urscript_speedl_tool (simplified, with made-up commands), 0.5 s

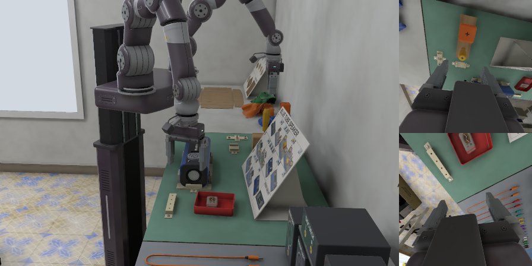R -33 487 1125, 0 100 0, 92 0 -39, 94. L 318 408 1755, 1 100 0, -6 0 -100, 78. Base. Camera 697, 0 33 94, 100 -1 0

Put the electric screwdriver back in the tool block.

halt
